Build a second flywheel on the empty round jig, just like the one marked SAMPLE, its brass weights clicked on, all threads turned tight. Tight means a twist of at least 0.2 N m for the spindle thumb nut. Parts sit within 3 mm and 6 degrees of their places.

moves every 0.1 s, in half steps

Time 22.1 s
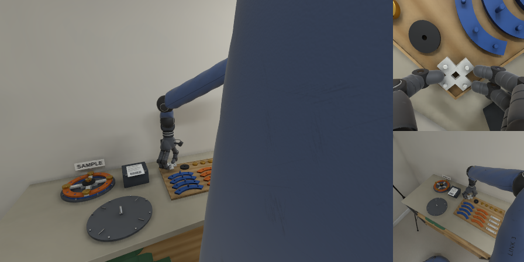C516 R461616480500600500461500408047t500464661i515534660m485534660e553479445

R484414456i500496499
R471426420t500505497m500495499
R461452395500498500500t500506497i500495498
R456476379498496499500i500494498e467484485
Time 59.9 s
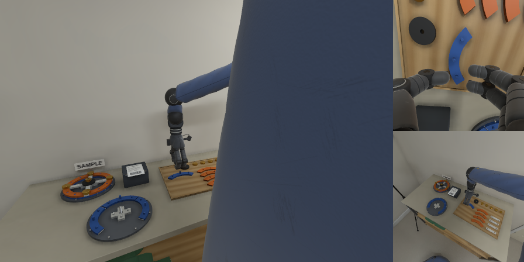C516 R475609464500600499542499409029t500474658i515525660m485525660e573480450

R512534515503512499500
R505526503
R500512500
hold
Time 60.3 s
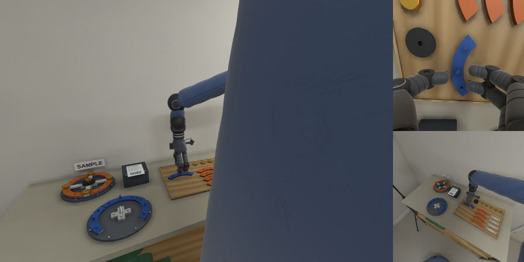C516 R477615466500600500537500407029t500474658i515525660m485525660e574484451

R500498496
hold
hold
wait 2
R497496496
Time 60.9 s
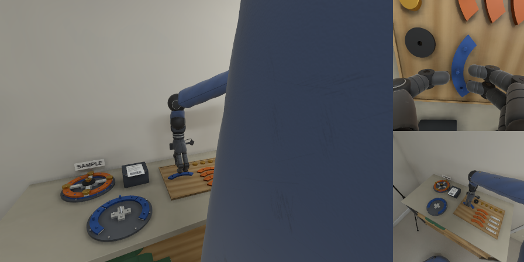C516 R477615466500600500537500407029t500474658i515525660m485525660e574485451

hold
hold
hold
R500510496
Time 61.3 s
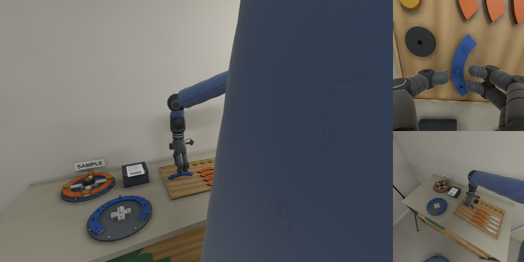C516 R476615466500600500537500407029t500474658i515525660m485525660e574484451

R500522496
R499528497
R498526499
R499520497
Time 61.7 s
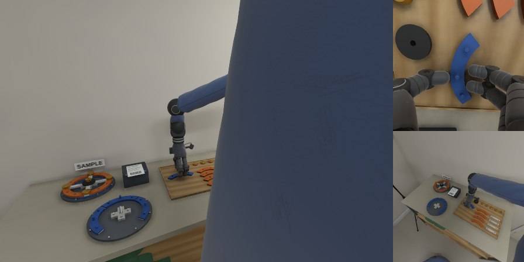C516 R476621466501600500537500407029t500474658i515525660m485525660e573488451

R501512498
R501504498
hold
hold
Rt500504500i500495499m500496500
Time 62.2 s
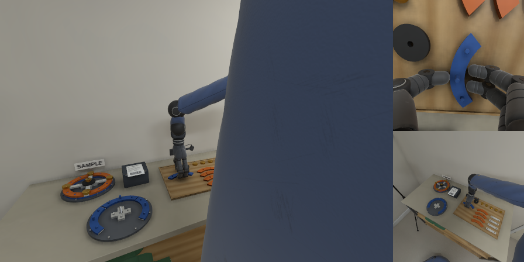C516 R477623466500600500537500407029t500474658i515525660m485525660e573490451

Rt500505500m500495500
Ri500495500
Rt500499500i500499500m500501500
Rt500501499i500498499m500498499
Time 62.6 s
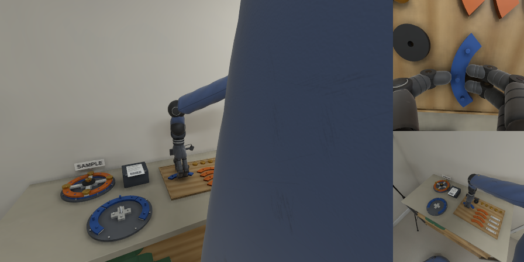C516 R477623466500600500537500407023t500476659i515522660m485522660e573490451

hold
Rt500503498i500498499m500497499
Rt500503499
Ri500498499
hold
Ri500497499
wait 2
R500486496
R500472496499498502500
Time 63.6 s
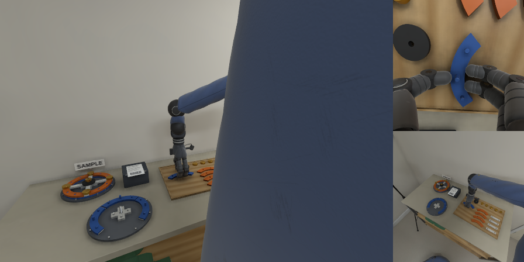C516 R477621466500600500537500407022t500477658i515521660m485521660e573489451

R496450494499486502500
R495432484500468500500t500504498i500497499m500497499e495450497
R480430452500446500500
R466444417500430500500
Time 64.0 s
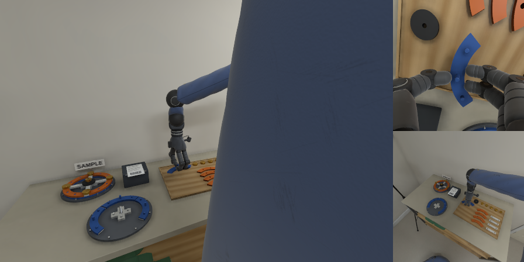C516 R474609459499600500563500422021t500477658i515521660m485521660e573479450

R460466403499422497500t500505498i500496499m500495499
R458480402499418497500
R462494407498418499500t500506497i500495498m500494498e444476483
R466496409500418500500t500507497i500494497e445474481
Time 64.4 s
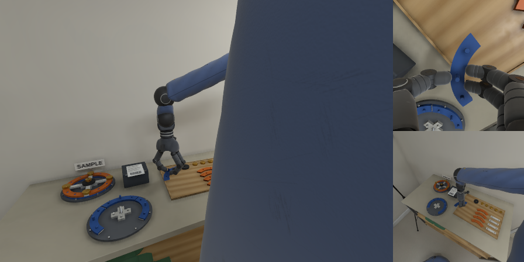C516 R465606439500600500596500472021t500477659i515520660m485521661e563472447

R467496411500418500500e443478480
R466494413498418499500t500508496m500493497e446476479
R465496415497418501500e445476476
R467498416498418499500e443482475
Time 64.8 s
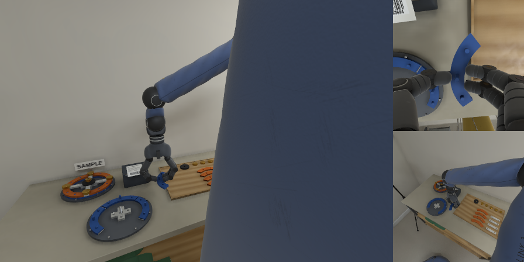C516 R458606421500600500595500533021t500477659i515520660m485521661e550465442

R467496416500418500500e442480473
R467498416500418500500e439480469
R467498416499418502500e440482467
R465496415500418500500e438478464
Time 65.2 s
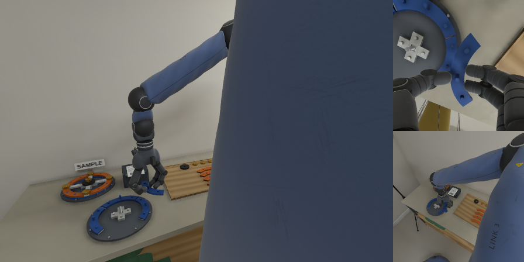C516 R450606404500600501558499581021t500477659i515520660m485521661e537460436

R465496410498418499500e432476457
R465498406498418499500
R461500404499418502500
R460506403499420502500
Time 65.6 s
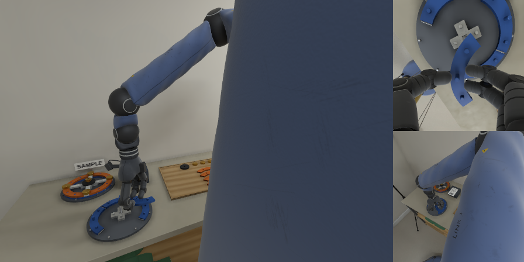C516 R442606384499600501500499600021t500477659i515520660m485521661e521455425

R463520409500430500500
R470532422500442500500
R482542451499458502500
R492544480499474502500
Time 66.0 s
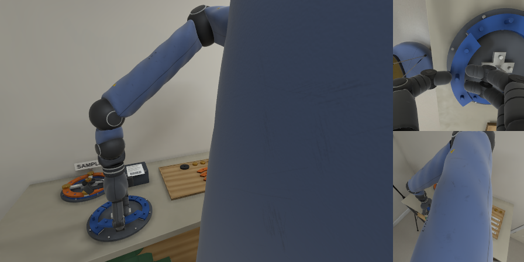C516 R437614371499600500462499592021t500477659i515520660m485521661e508457415

R500536496499488502500
R501520498
R501508498500500500500
hold
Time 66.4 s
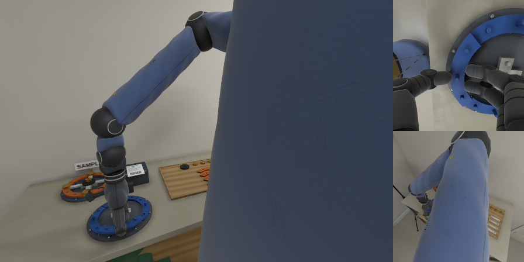C516 R437618370499600500459500591021t500477659i515520660m485521661e506461415

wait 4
R501498498
R501498498
hold
hold
hold
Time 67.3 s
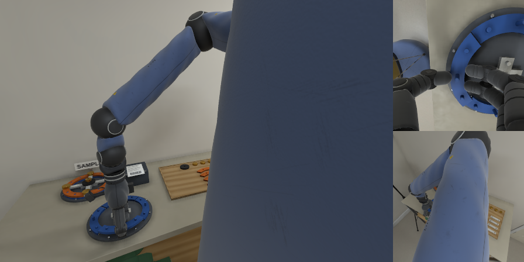C516 R437618371499600500459500591021t500477659i515520660m485521661e506461415

R501500498498500499500
R500502500
R500504500497500501500
R499506497
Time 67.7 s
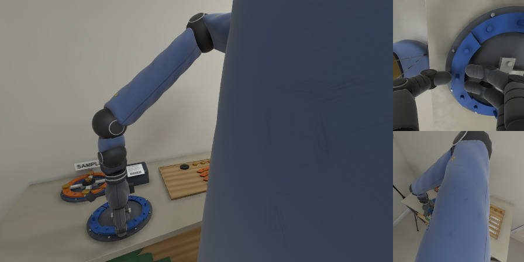C516 R437619371499600499459501591021t500477659i515520660m485521661e507462416

R500506496500500500500
R500506496
R499506497
R499504497
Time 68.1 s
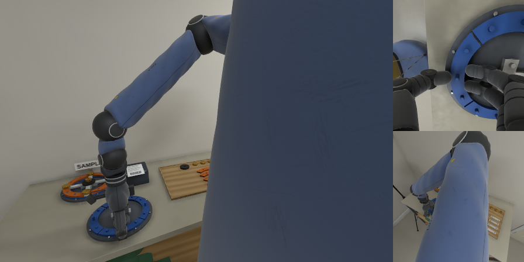C516 R437621371499600498459501591021t500477659i515520660m485521661e506463416

R501502498
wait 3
R499500497t500504498i500497499m500496498
R499502497t500500501i500499500m500499500
R499500497t500498500i500502500m500502500
Rt500497500i500503500m500503500
R499496497t500497500i500504500m500504500
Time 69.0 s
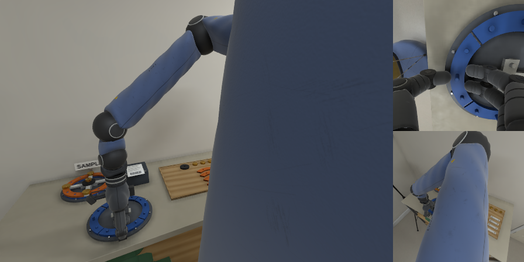C516 R437621371499600498459501591024t500475659i515522660m485522661e506464416

R501492498
R501482498m500501500
R501470498500502500500
R507450504500512500500
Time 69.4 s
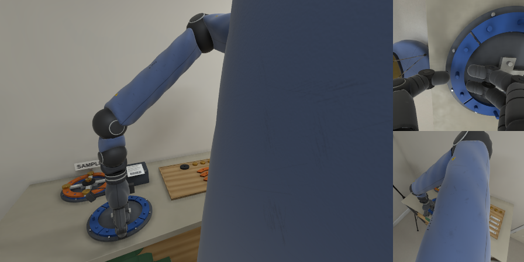C516 R437619371499600498459501591028t500474659i515524660m485525661e507461416

R520436513500524500500t500501500
R552442535500540500500e561464538
R583456558501552498500
R599476570499562497500
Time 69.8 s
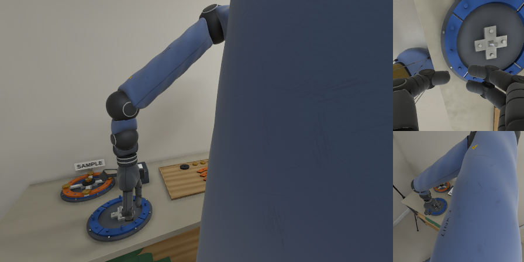C516 R447607378499600499486501599028t500474659i515524660m485525661e521453424

R603490575500568500500
R605498576501574498500
R604498573501576498500e614512558
R601498570501578498500e614510549
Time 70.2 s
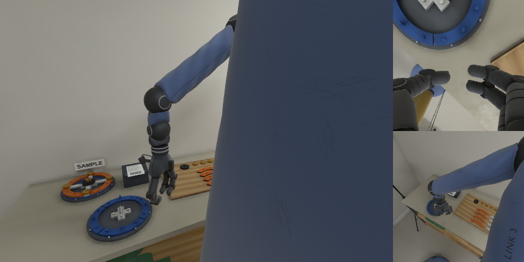C516 R470606395498600499539501592028t500474659i515525660m485525661e546455438

R601498570501582498500e620514546
R601498571499584497500e625518541
R601498571499584497500e624518534
R601500571501586498500e628514527
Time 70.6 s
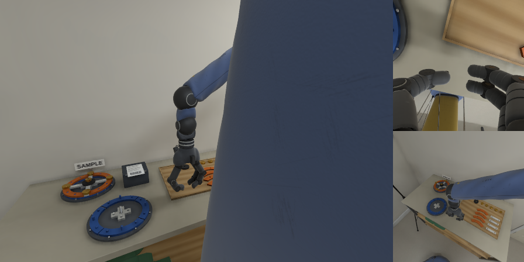C516 R489606408499600500581501559028t500474659i515525660m485525661e573457447

R601498571501586498500
R599498571501584498500
R601496571501584498500e627514506
R601498571501582498500
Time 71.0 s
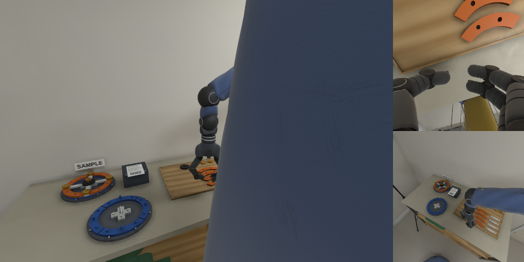C516 R514606426499600500600501491028t500474659i515525660m485525661e602460450

R601496574501582498500
R604500573499578497500e621518487
R604498573501574498500
R602500572501570498500
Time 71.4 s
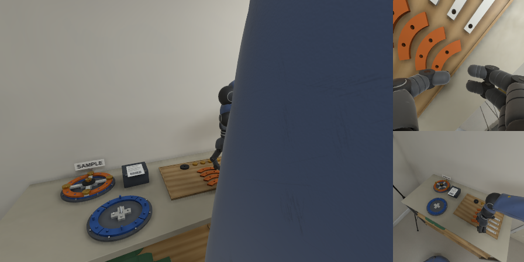C516 R537606442499600500577501437028t500474659i515525660m485525661e629464447

R600502569501564498500
R589512563501554498500e595552477
R573522551501544498500e582574479
R548536533501532498500e551568488
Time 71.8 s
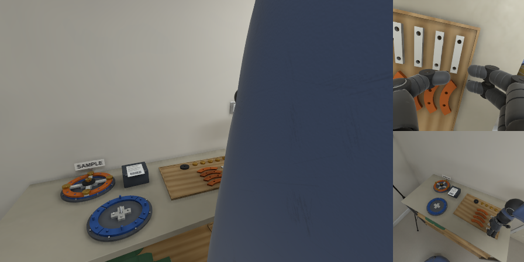C516 R556609456499600499545500411028t500474659i515525660m485525661e651474441

R523542516501520498500e514546498
R505534503503510499500e499534502
R499522497e504528500
R500508496
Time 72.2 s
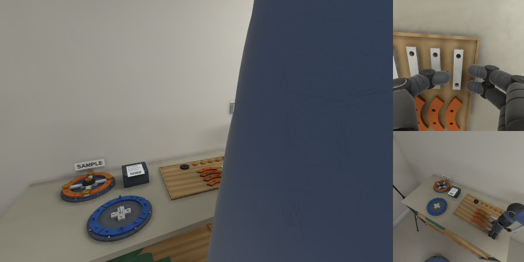C516 R560617458500600500536500407028t500474659i515525660m485525661e654481441

hold
R500498496
hold
hold
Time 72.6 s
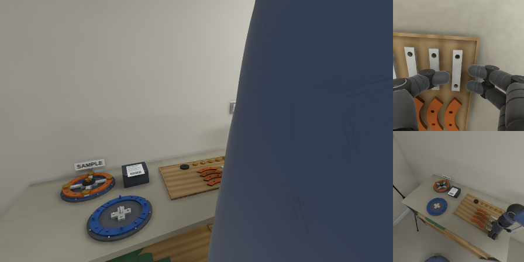C516 R560617458500600500536500407028t500474659i515525660m485525661e654482441

hold
R497496496
hold
hold
R499496497
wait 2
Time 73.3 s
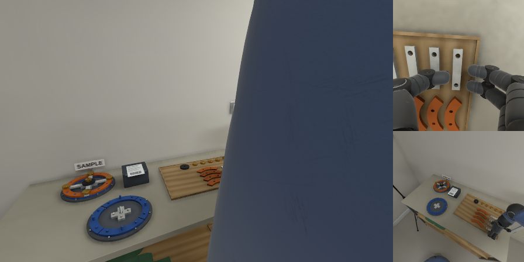C516 R559617458500600500536500407028t500474659i515525660m485525661e654482441

R496504498i500499499m500499499
R496512498t500502499i500498499m500497499
R496516498t500503500i500497500m500496500
R497516496t500502499i500499500m500499500
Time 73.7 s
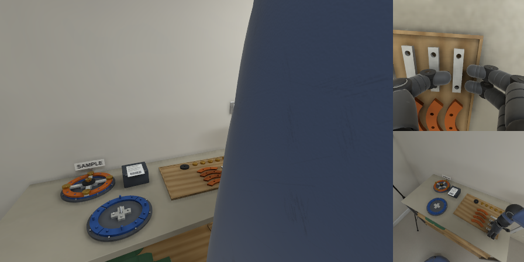C516 R559620458500600500536500407023t500476658i515522660m485522660e652483441

R499512497500498500500t500504498i500497499m500497499
R501508498t500499500i500499500m500499500
R499506497t500501499i500498499m500497499
Rt500501502i500498501m500499501
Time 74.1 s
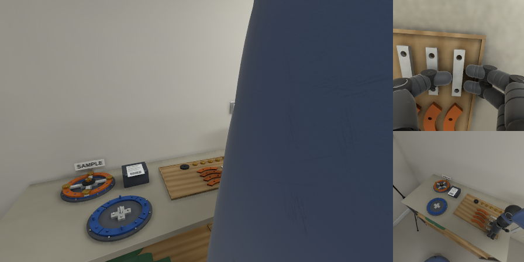C516 R559623458500600500537500407020t500478657i515521659m485520659e652484442

Rt500501500i500499500m500499500
Rt500504499i500497499m500497499
Rt500500501i500500501m500500501
Rt500500501i500500501m500501501
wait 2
R501498498
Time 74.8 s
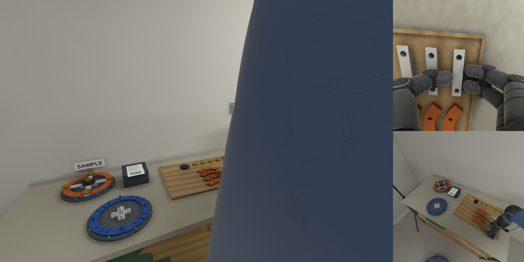C516 R559623458500600500537500407017t500480658i515520660m485520660e652484442

R502498496t500499501
R502498496
Rt500499500
Rt500499500
hold
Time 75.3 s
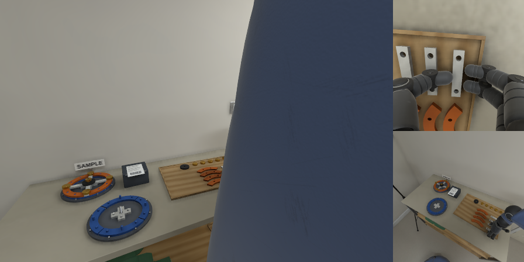C516 R559623458500600500537500407018t500479659i515520660m485520660e652485442

Rt500505500i500495500m500495500
hold
Ri500495500m500494500
Rt500500499i500499499m500499499
Rt500502498i500498498m500498498
hold
